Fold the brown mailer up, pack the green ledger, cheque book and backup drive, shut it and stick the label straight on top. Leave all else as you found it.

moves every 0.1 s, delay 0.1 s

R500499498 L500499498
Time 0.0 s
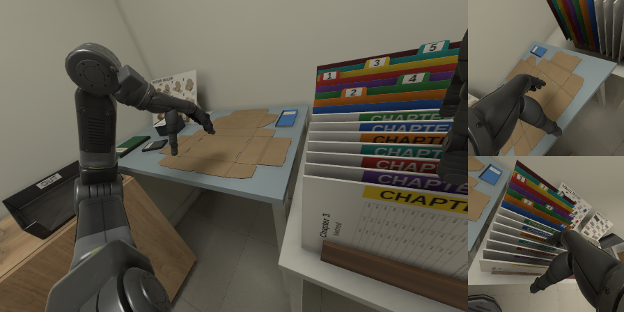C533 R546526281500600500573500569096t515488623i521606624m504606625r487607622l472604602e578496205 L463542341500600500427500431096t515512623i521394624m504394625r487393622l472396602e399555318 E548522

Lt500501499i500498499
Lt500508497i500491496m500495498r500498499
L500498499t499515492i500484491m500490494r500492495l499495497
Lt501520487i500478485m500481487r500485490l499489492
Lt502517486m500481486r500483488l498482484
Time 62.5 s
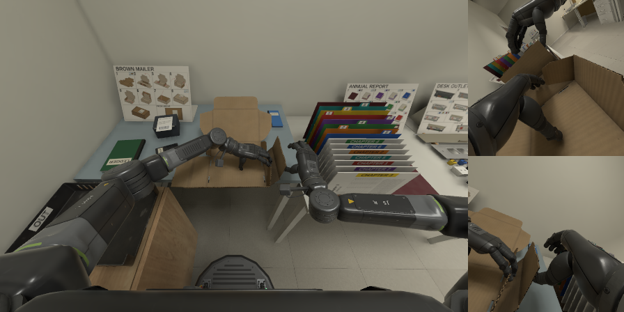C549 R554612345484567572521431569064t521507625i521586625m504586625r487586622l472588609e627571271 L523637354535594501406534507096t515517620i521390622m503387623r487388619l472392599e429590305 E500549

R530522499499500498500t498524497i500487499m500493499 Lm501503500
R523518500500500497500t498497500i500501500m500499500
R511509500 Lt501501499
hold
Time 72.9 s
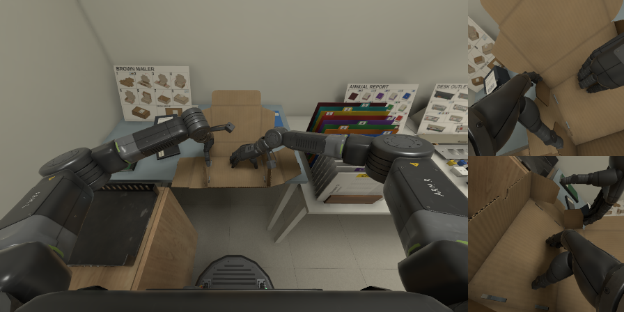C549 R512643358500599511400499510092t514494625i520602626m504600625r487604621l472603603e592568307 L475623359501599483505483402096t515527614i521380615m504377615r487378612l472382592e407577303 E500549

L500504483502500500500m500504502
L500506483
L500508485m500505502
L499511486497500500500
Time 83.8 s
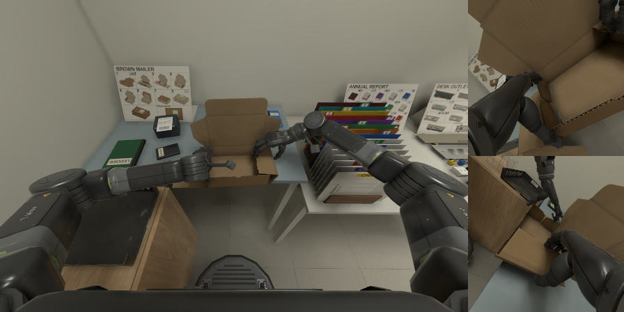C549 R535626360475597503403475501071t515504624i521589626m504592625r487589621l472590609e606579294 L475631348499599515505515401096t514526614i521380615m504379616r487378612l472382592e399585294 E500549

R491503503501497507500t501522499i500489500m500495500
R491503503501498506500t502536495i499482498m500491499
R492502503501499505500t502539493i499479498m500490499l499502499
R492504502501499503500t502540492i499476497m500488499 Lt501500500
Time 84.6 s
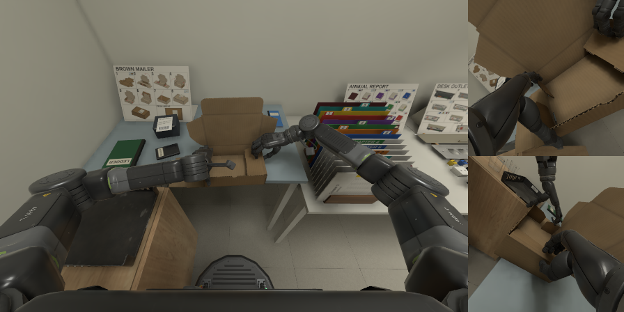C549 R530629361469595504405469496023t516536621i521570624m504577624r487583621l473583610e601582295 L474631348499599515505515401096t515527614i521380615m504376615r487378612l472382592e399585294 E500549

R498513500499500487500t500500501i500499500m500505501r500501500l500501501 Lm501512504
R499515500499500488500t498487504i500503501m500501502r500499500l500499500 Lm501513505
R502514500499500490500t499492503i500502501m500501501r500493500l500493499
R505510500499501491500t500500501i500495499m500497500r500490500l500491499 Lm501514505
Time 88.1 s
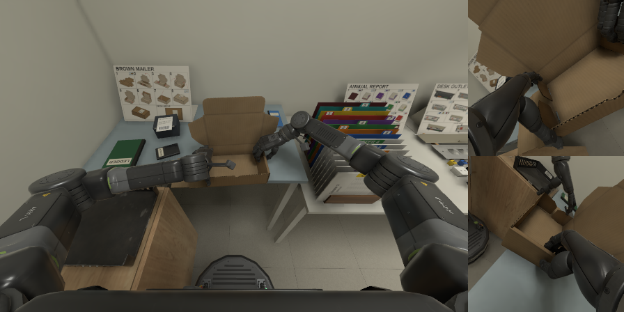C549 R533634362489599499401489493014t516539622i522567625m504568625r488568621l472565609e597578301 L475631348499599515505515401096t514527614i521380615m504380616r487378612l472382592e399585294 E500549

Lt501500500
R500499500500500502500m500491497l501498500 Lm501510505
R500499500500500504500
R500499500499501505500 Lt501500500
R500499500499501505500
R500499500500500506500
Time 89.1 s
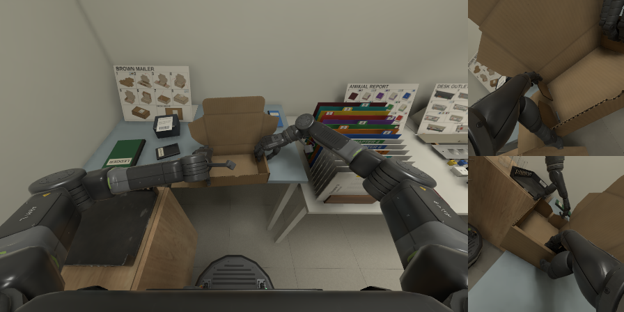C549 R533634362477597498403477493013t516539621i522567625m504568625r488568622l473566610e597582299 L475631348499599515505515401096t515527614i521380615m504379616r487378612l472382592e399585294 E500549

hold
hold
R499499500
Rt503525488l501496499 Lt501499501
R497499499500501498500t502524489i498481494
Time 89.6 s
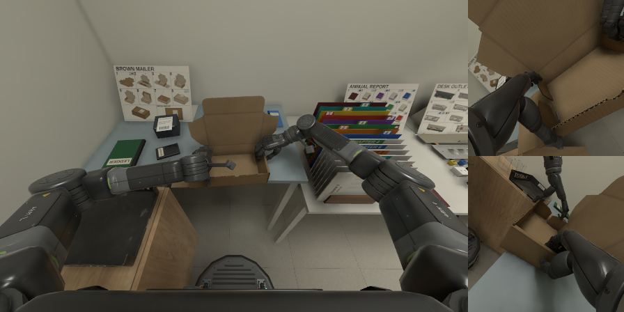C549 R533634362475597498404475492013t516539621i522567625m504568625r488568622l472566609e597582299 L475631348499599515505515401096t515527614i521380615m504379616r487378612l472382592e399585294 E500549

R495500498501500496500t502519492i499485496m501494498r500497499l501497499
R494502498501500494500t501508497i500495499m500498499r500499500l500499500e500493503 Lm500509503
R493504498501500493500t500501499i501501500m500501500r500501500l500501500
R492506498501500491500t500501499l499502501
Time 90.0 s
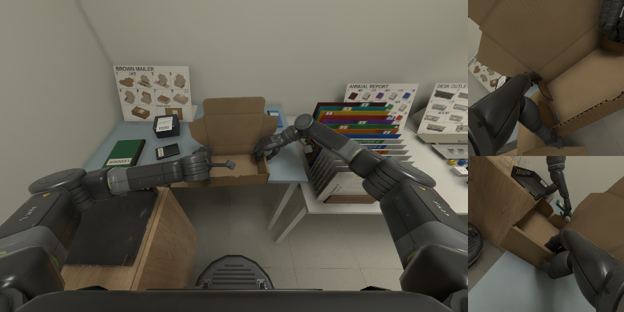C549 R533635362480598499402480492014t516538622i522566626m504567625r487567621l473565609e597581300 L474631348499599515505515401096t515527614i521380615m504379616r487378612l472382592e399585294 E500549

R492510498500499490500
R493513499500499489500i500501500m500501500l500502500
R494513499501500490500t500499501i499497499m500499500r500498500l500498499 Lt501499500
R497508499t501513497i499489498m500495499r500495500
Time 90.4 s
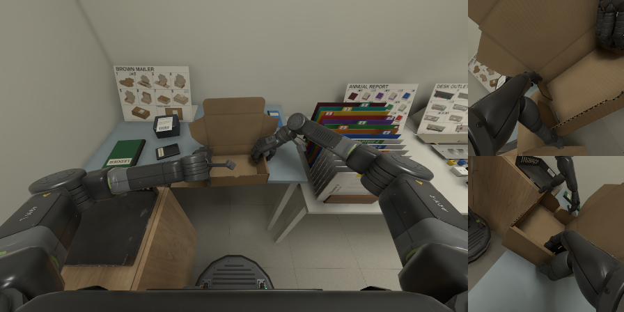C549 R532637362492600499401492492021t515533623i522568626m504568625r487568621l472567610e595578302 L474631348499599515505515401096t515527614i521380615m504379616r487378612l472382592e399585294 E500549

R500504499500500499500t503528489i499483495m500492497r500495500l500498500 Lm501510504
R503502499499500502500t504536483i499482494m500492497r500494499 Lt499500499
R504501499499500503500i499482494
R504501499500500503500i499481494m501492498r501494498l500499500 Lt499501499
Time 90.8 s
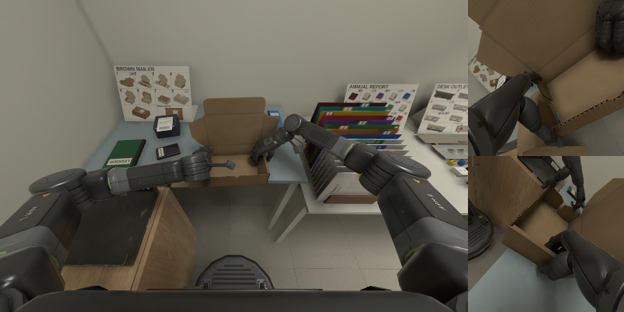C549 R531639362497600500400497492019t515532623i522566625m504567625r487565622l472565609e594578302 L475631348499599515505515401096t516526615i521380615m504379616r487378612l472382592e400585294 E500549

R504500500500500503500t504533484m501491497r501493498
R503499500499500503500t504531485i499481493 Lt502502500
R503499500499500502500 Lt503501500m500510505
R502499499500500502500
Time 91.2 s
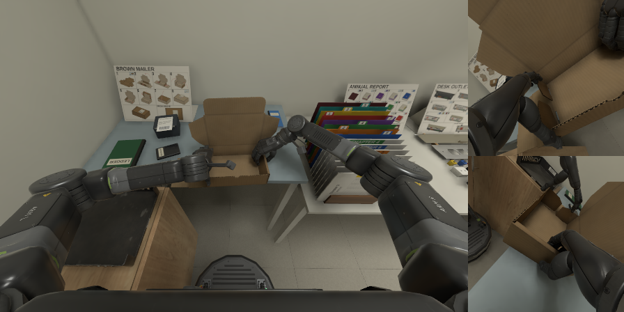C549 R533639362492600499401492491014t516537622i522566625m504566625r488565622l472564609e595580301 L475631348499599515505515401096t514527614i521380615m504379616r487378612l472382592e400585294 E500549

R501498499t504529486i498480493m500491497r500493498l500498500
hold
hold
Ri500484494m500493498r501495498l500497500
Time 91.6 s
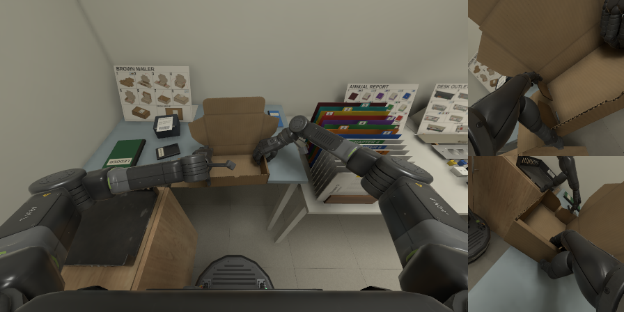C549 R533639362490600499401490491004t516542621i520560624m504561623r487561621l472563609e596580301 L475631348499599515505515401096t515528614i521380615m504379616r487378612l472382592e399585294 E500549

Ri500483494
Rt504525487 L499506499m501510504
Rl501498499 L499496499t501499500
L499484499t500499500i500501501m501508503r500502501l500501501e499488506
L503471498493497499500t499496502i500502501m500502500
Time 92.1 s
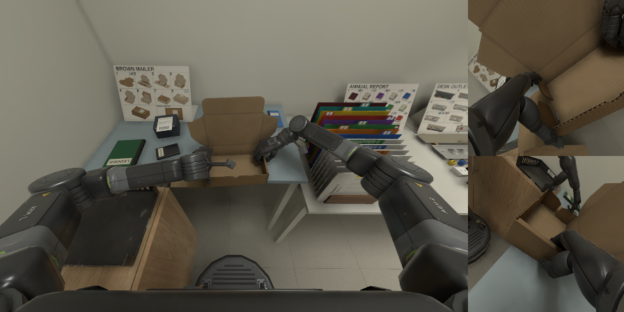C549 R533639361490599499401490491003t516541621i521560624m504560624r488560620l473561609e596580300 L474630347499599513505513401096t516526615i521380615m504384619r487379612l472382592e400585294 E500549

L507463496490495499500t499498502i500501501m500499501l500502501
Rt503527486i499482493m501493498r500497499l499500500 L515472491t500496503i500504503m499498501r500504503l500504504
L519487488498502500500t500495502i500502501m500500501r500506505l500506505
L522495485501504500500t500501500i500501501m500501501r500500501l500500501
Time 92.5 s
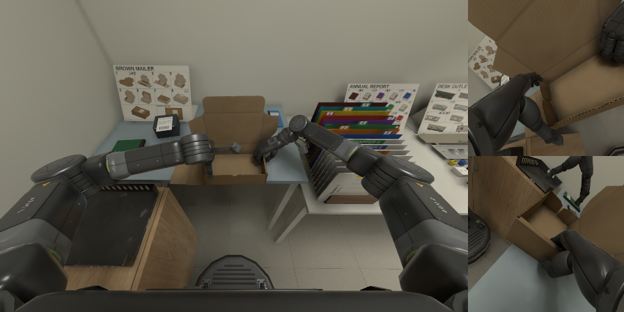C549 R533639361490599499401490491003t516542621i521560625m504560624r488560620l472560609e596580300 L479618344500600504509504401096t515523617i521383617m504384620r487382615l472385594e403579299 E500549

L522497485502505500500t500496502i500505503m500505503r500504502l500504503
L521497486502505500500t500492505i500509506r500506503l500505504e515499508
L521497486502504500500t500490506i500511507m500506504r500508505l500507505
L522496485502504500500t500492504i500506503m500505503r500510504l500506504
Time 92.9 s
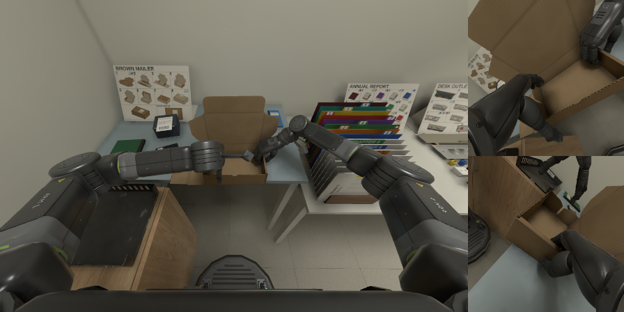C549 R533639361490599499401490491003t516542621i521561625m505560624r488560620l472560609e596580300 L487617339500600506503506400096t515519619i521387620m504388622r488386617l472391599e409580302 E500549

L522497485502505500500t500494502i500507502m500507502r500506502l500505503
L522497485502505500500t500495502i500505502m500506501r500505501
L522497486502505500500t500495501i500504500m500507500r500506500l500503502
L523498490504505500500t500492501m500505500l500503501
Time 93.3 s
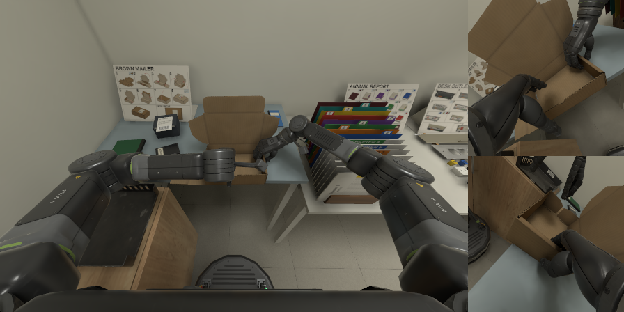C549 R533639361490599499401490491003t516542621i521561625m505560624r488560620l472560609e596580300 L497616333500600509496510401096t515510624i521400626m504396625r488396621l472398604e416581305 E500549

L524501495506506499500t500492500i500503499m500507500r500507500l500504502
L526504500508508499500t500491500i500504500r500506500l500505502
Rt502526487r500496499l501499500 L527505503509509498500t500493499i500506500m500507500r500506500l500505502e515501503
L528505504510509498500t500495499i500506500m500505500r500506500l500505502e515501503
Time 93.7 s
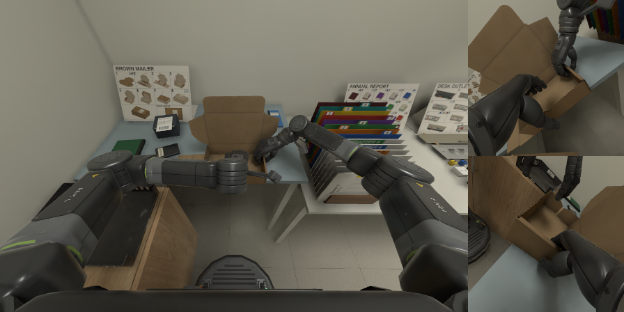C549 R533639361490599499401490491003t516542621i521561625m505560624r488560620l472560609e596580300 L507616332502599517488517402082t515500626i521403625m504403625r488403621l473405607e424583307 E500549

L527505504510508498500i500506500m500507500r500506500l499504501e515501503
L529506504509507498500t500496500i500505500m500505500r500506500l499503500
L530506505507506498500t500496500i500507500m500507500r500506500l499503500
L532509505504504499500t500496500r500505500l499500499
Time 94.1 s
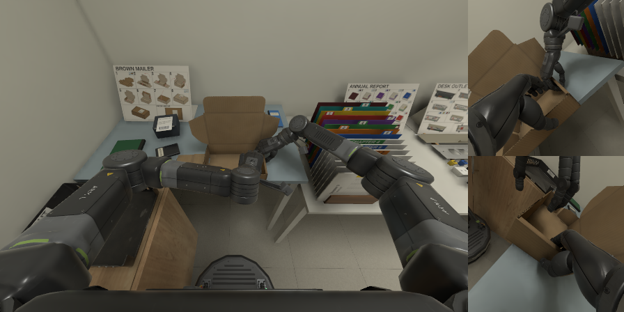C549 R533639361490599499401490491003t516542622i521561625m505560625r487559621l473560609e596580300 L521619335507595531476532408068t515494625i521412625m504411625r488412621l473415610e431583308 E500549

L532510505502502499500t500496500i500505500m500505500r500505500l499498499
L522507503t500496500i500505500m500505500r500505500l499497498
L508502500t500496500l499494498
Lt500495500i500503500m500501500l499492498
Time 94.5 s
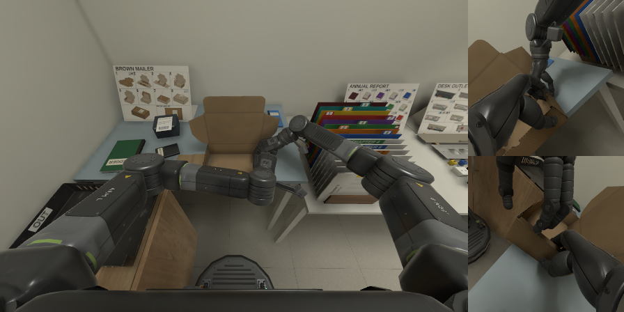C549 R533639361490599499401490491003t516542622i521561625m505560625r487559621l473560609e595580300 L532623337509594533474534410056t515489625i521418625m504418625r488418621l473417611e441586308 E500549

Lt501486499i500507500m500503500l499493498
Lt500499500i500501500m500501500l499499499
Li500499500l499504500
L499498499l499503500
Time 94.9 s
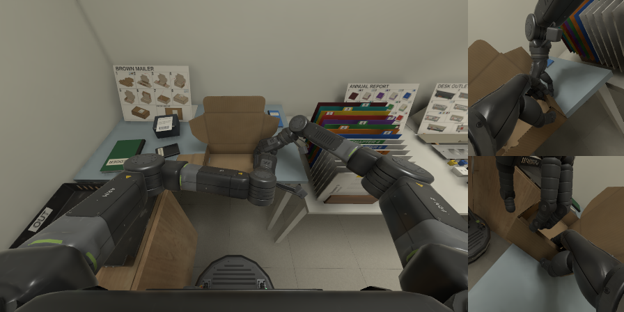C549 R533639361490599499401490491003t516542622i521561625m505560625r487559621l473560609e596580300 L532623337509594533474534410046t516482624i521423625m504420625r488419621l472413609e442587308 E500549

L498497498i500498500l500502500
Ll501502500
hold
hold
R499501499t500524488i500484494r501496499l499500500 L499504499e500499501
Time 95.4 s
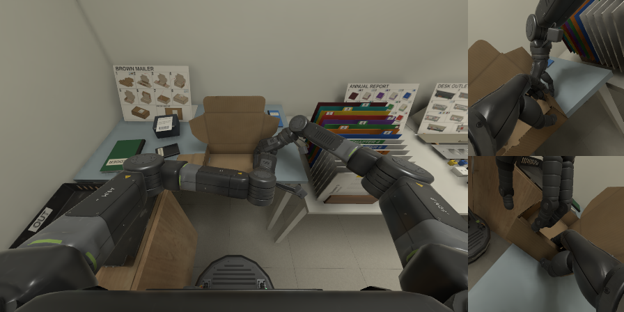C549 R533639361490599499401490491003t516542622i521561625m505560625r487559621l473560609e596580300 L532623337509594533474534410051t515486624i521420625m504420625r488419621l473416609e441587308 E500549

R499503499t499518492i500487496m500495498 L499509498
Rt499515493i500489496m500496498r500497499l500499500 L499510498
R499501499500500500500t498512495i499491497m499497499 L499509499
Rt498511496m500498499 L499509500
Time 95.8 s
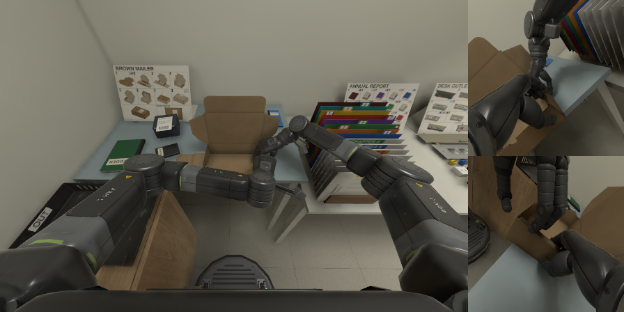C549 R533639361490599499401490491004t516542622i522561625m504560624r488559621l472560609e596580300 L532626337509594533474534410051t515486624i521420625m504420625r488419621l473417609e441587308 E500549

Rt498509496i500492498 L498512500
Ri500493498m500499500r501498500 L498515499
Rt498508497 L498517500
Ri500494498 L498517500m500501503
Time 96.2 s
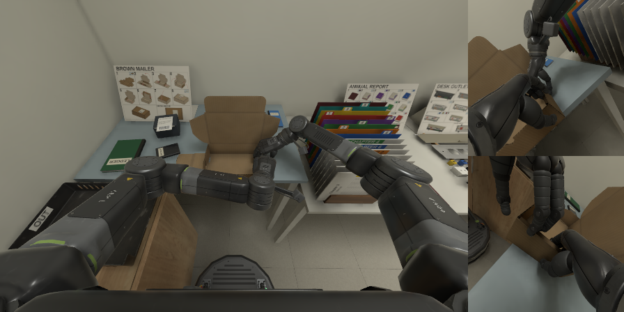C549 R533639362490599499401490491005t515541622i522561625m504560624r487559621l472559609e596580301 L532627338510593536474537411052t515486624i521420625m504418623r488419621l473417609e442589308 E500549

Lm500502504
Lm500503505
Lm500504505
Rr500498499 Lm500504506
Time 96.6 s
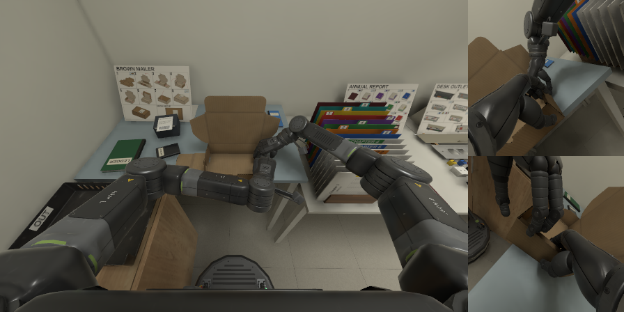C549 R533639362490599499401490492005t515540622i522560625m504560625r488559622l472559609e596580301 L532627338510592537474539412053t515486625i521420625m504417622r488419621l473417609e442589308 E500549

hold
Rt499506498i500496499 Lm501504505
Rt500502500i500499500m500499500r500499500
Rt500499500i500501500m500501500r500501500l500501500 Lm501504504
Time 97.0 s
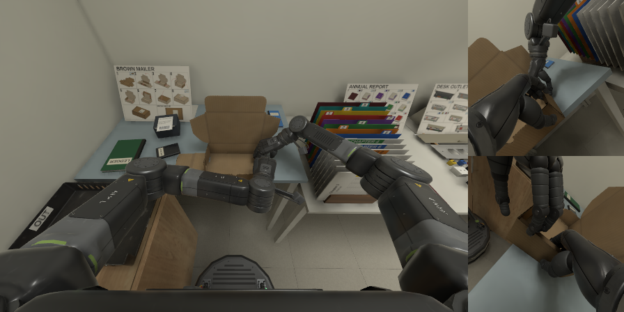C549 R533639362490599500401490492005t514540622i522560625m504560625r488559621l472559609e596580301 L532627338510592538474539412052t515486625i521420625m503418625r488419621l473417609e442589308 E500549

R500502501t500499500i500501500m500502500r500502500l500502500
Rt500499500i500502500m500502500r500502500l500503500 Lm501505504
Rt500498500i500502500m500503500r500503500l500503500
Rt500493500i500506500m500506500r500507500l500507500
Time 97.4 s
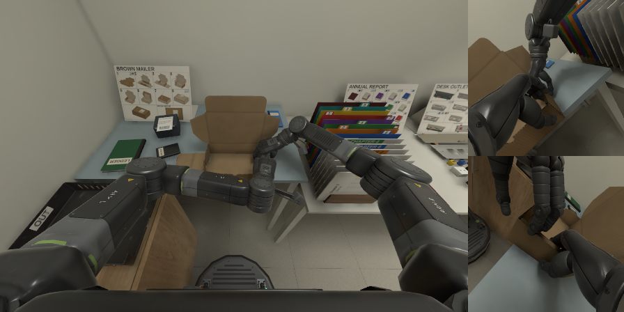C549 R533639362490599499401490491009t514538623i522563626m504562625r488560621l472561609e596581301 L533627338510592538474540412052t515486625i521420625m504418626r488419621l473417609e442589308 E500549

Rt501488501i500507500m500507500r500509500l500510500 Lm501505503
Rt501489501i499505500l500509500
Rt501492501r500504500
Lm501505502
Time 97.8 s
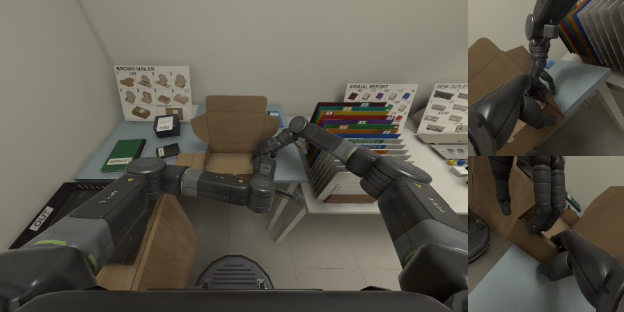C549 R533640362490599499401490491026t515528624i522569626m504569625r488569622l472570609e596581301 L533626338510592538474540412052t515486625i521420625m504419626r488419621l473417609e442589308 E500549

hold
L497517502m501506502
L497509502
L498499502m500506502e498493503
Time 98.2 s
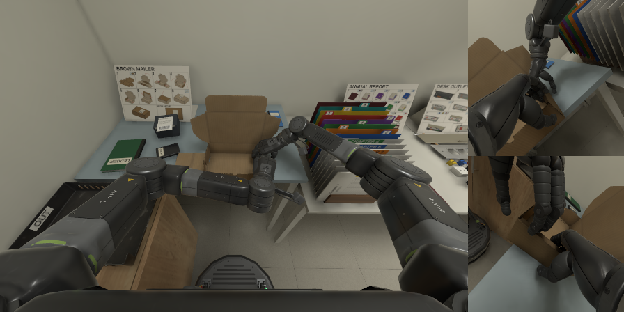C549 R533639362490599499401490491030t515524624i521570626m504570625r488570622l472572609e596581301 L532626338510592538474539412052t515486625i521420625m504419626r488419621l473417609e442589308 E500549

L499490501e499489505
L497483500m500504500
L484480499496499500500m500499498
L470483497495498501500m499496498
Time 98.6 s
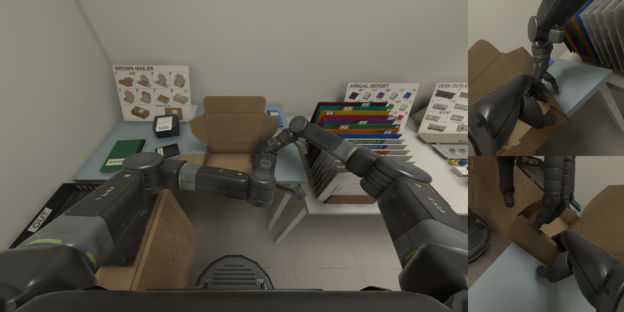C549 R533640361490599499401489491030t515524624i521570626m504570625r488570622l472572609e595580300 L531622337509594533474535410049t515486625i521420625m505424627r488419621l473417609e441586308 E500549

L462486498495498501500
L465488499496498501500e471491499
L478492500e482491500
L492497499499499501500m500499500
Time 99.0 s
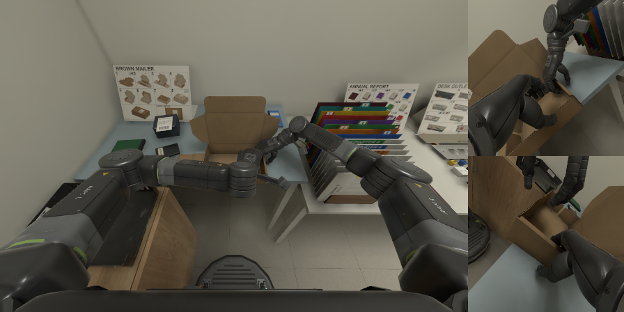C549 R533640361490599499401490491030t515524624i521570626m504570625r488570622l472572609e596581300 L517617337507596528476529407051t515486625i521420625m504420626r488419621l473417609e430583308 E500549

hold
L500499499
hold
hold
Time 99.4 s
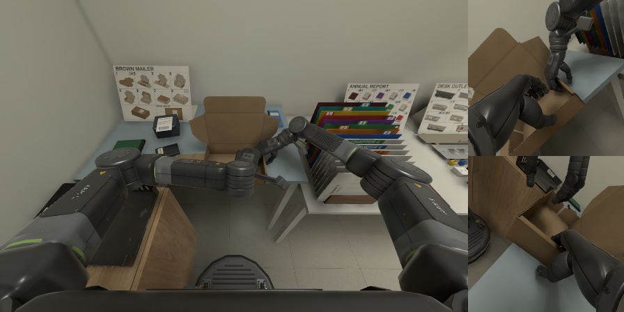C549 R533640361490599499401490491030t515524624i521570626m504570625r488570622l472572609e595581300 L516617336506596527477528407052t515486625i521420625m504420626r488419621l473417609e428582308 E500549

R499498498
R499498497
hold
hold
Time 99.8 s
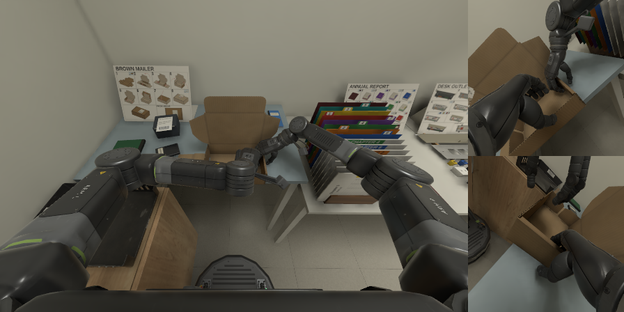C549 R533640361490599499401490491030t515524624i521570626m504570625r488570622l472572609e596581300 L516617336506596527477528407052t515486625i521420625m504420626r488419621l473417609e428582308 E500549

hold
R498485499500503498500t500497500i500503500m500503500r500502500l500503500 L474498503501498499500
R497470499500506496500r500503500e510482501 L449496506501497498500
R495460500501506494500t500492500i500508500m500508500r500508500l500507500e510475503 L434495507501496497500
R492461500501505494500t500497500i500502500m500502500r500502500l500502500e505476505 L435495506501496497500
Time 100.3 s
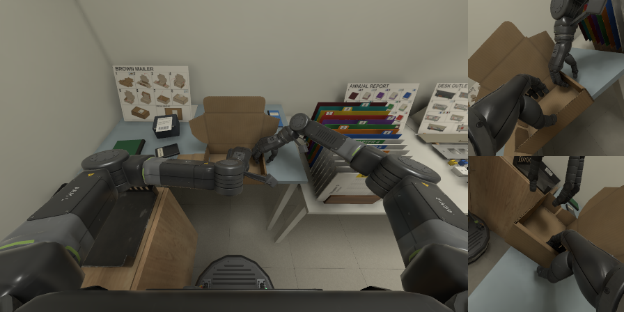C549 R532636361491600499401491494033t515523624i521571626m504571625r488571622l472574609e598577299 L509616337506596528478529407052t515486625i521420625m504420626r488419621l473417609e417581305 E500549

R488467501501505495500t500493500i500506500m500506500r500506500l500506500 L437497506502495498500
R483476500502505497500t500498500i500501500m500502500r500502500l500502500 L439498504502495499500e447487466
R477485499504504498500t500493500i500507500m500507500r500507500l501505500 L439501501502494500500e449486462
R473493499506504498500t500498500i500502500m500502500r500502500l500502500 L438502499503494499500e452486456
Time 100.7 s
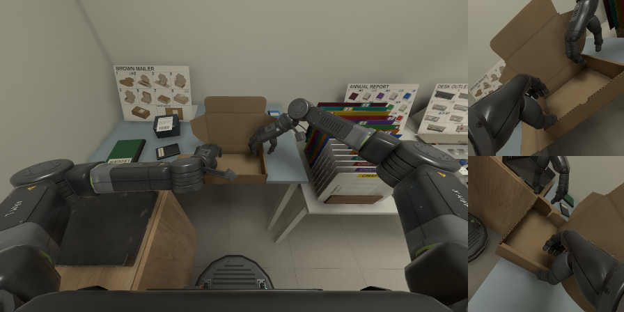C549 R530622361499600501400499502045t515517624i521577626m504577625r488577622l472579609e600569302 L484615341508595531485531406052t515486625i521420625m504420626r488419621l473417609e394577293 E500549

R470503499506504499500t500493500i500507500m501506500r500506500l500507500 L439507494504495498500e456489449
R471512499505503499500t500498500i500502500m501501500r500501500l500502500 L441512490506495498500t500499500m500501500r500501500l500502500e460490445
R476524498503502500500t500493500i500507500m500507500r500507500l500507500 L447520487511496500500i500501500e470496447
R483532499t500490500i500510500m500510500r500511500l500506499 L455526488516496502500t500497500i500503500m500503500r500503500e480502455
